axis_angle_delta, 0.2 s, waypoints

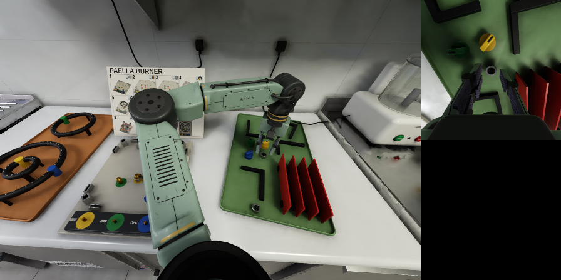R 669 -188 50, 0 0 -100, -40 -92 0, 36. Base. Head 3 43. Camera 239 4 488, 73 4 -68, 5 -100 0

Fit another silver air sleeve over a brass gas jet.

position: -0.2 0.2 -2.4; rotation: -0.74 0.32 -0.59 0.7
base: 0.0 0.0 0.0
head: 0.2 -0.1
